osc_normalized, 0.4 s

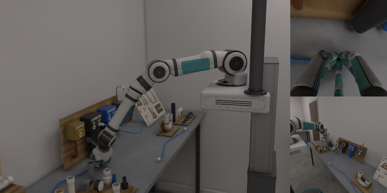R 726 182 25, 49 -43 -76, -81 -55 -21, 11, tips 0 -14 147, 14 -5 147, 10 10 146, -6 10 145, -12 -5 146. Base. Camera -102 1436 711, 39 -90 -22, -92 -39 -4

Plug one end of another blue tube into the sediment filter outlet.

[-0.313, 0.101, 0.004, 0.010, 0.005, -0.411, 0.81, 0.000, 0.000, 0.000, 0.000, 0.000, 0.000, -0.008, 0.003, 0.004, -0.007, 0.005, 0.002, -0.011, 0.001, 0.003, 0.000, 0.000, 0.000]
